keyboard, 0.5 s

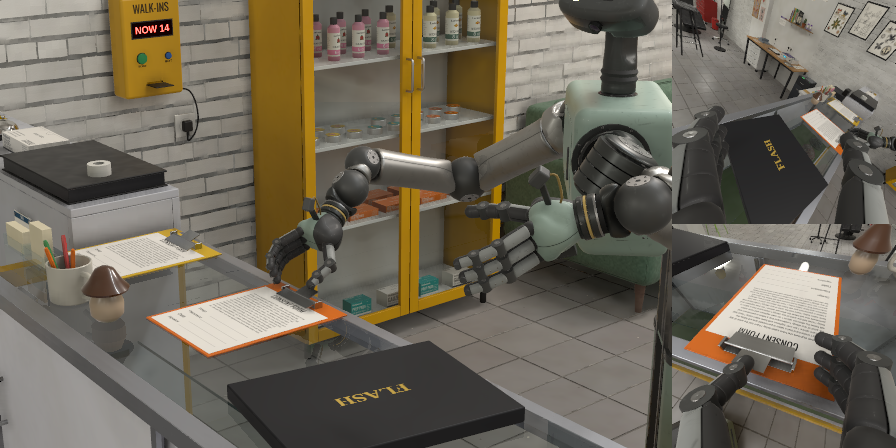R -90 760 2047, -48 56 -67, -84 -9 53, 69, tips 0 -44 145, 23 43 147, 0 43 147, -23 43 147. L 184 496 1462, -92 29 24, 15 -31 94, 126, tips 0 76 145, 23 -74 147, 0 -74 147, -23 -74 147. Camera 798, 0 30 95, 100 1 0

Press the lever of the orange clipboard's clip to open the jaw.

R> f3
